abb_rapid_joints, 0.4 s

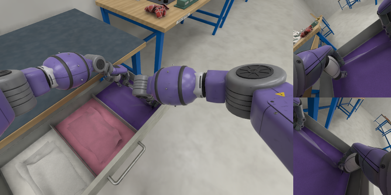R joints 99 5 -109 75 47 -77 117, 529 22 726, -11 8 -99, 84 -53 -14, 0, tips 16 44 123, 22 53 127, 3 50 125, -12 47 122. L joints 90 34 -86 56 89 -31 -20, 642 186 730, 0 0 -100, -81 58 0, 24, tips 15 -28 124, 21 -66 126, 4 -67 125, -13 -66 122. Torso joints 408. Base. Head 6 54. Camera 167 7 1278, 58 6 -81, 10 -99 0
T_ROB_R: MoveAbsJ [98.8,5.5,-109.1,74.5,47.0,-76.6,117.1], vmax, fine, tool0;
T_ROB_R: g_MoveTo 0.0;
T_ROB_R: Set_thumb [16.0,43.5,122.7];
T_ROB_R: Set_index [21.7,53.4,126.5];
T_ROB_R: Set_middle [3.2,50.1,124.9];
T_ROB_R: Set_ring [-12.5,47.5,121.5];
T_ROB_L: MoveAbsJ [89.6,33.8,-85.7,56.2,89.4,-31.5,-20.2], vmax, fine, tool0;
T_ROB_L: g_MoveTo 23.7;
T_ROB_L: Set_thumb [15.1,-27.9,123.9];
T_ROB_L: Set_index [21.0,-66.5,125.5];
T_ROB_L: Set_middle [4.0,-66.5,125.0];
T_ROB_L: Set_ring [-12.8,-66.3,121.6];
Set_torso [408.3];
Set_base [0.0,0.0,0.0];
Set_head [5.8,54.4];

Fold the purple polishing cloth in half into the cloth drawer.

T_ROB_R: Set_thumb [18.3,63.4,113.7];
T_ROB_R: Set_index [19.4,35.4,118.9];
T_ROB_R: Set_middle [4.4,42.9,120.8];
T_ROB_R: Set_ring [-12.5,47.4,121.5];
T_ROB_L: MoveAbsJ [88.7,32.7,-84.9,54.2,90.3,-31.1,-22.2], vmax, fine, tool0;
T_ROB_L: g_MoveTo 23.6;
T_ROB_L: Set_thumb [15.3,-27.6,123.9];
T_ROB_L: Set_index [21.0,-66.1,125.0];
T_ROB_L: Set_middle [4.0,-67.2,125.2];
T_ROB_L: Set_ring [-12.8,-65.6,121.6];
Set_base [0.2,-0.1,0.0];
